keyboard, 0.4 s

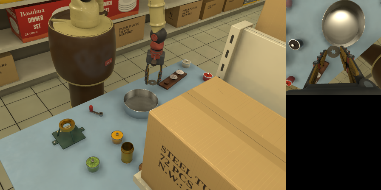R 120 844 1142, 0 100 1, -99 0 13, 49. Base. Camera 977, 5 64 77, 100 -8 0

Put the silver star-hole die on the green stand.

> a67 r10 s69 e3 x9
